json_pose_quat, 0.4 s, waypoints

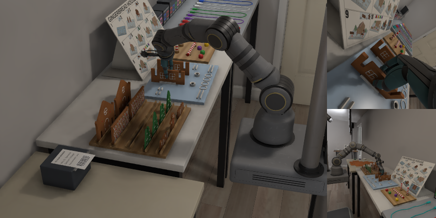R 503 -287 893, -3 2 -100, 3 -100 -2, 12, tips 12 26 105, 18 51 105, 3 51 105. Base. Camera 52 1358 1734, 24 -83 -51, -96 -26 -2
{"arm": {"position": [0.503, -0.287, 0.893], "rotation": [0.009, -1.000, -0.014, 0.015], "gripper": 0.012, "thumb": [0.012, 0.026, 0.105], "index": [0.018, 0.051, 0.105], "middle": [0.003, 0.051, 0.105]}, "base": [0.000, 0.000, 0.000]}

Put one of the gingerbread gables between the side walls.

{"arm": {"position": [0.503, -0.287, 0.898], "gripper": 0.019, "thumb": [0.012, 0.023, 0.105], "index": [0.018, 0.055, 0.105], "middle": [0.003, 0.056, 0.106]}}
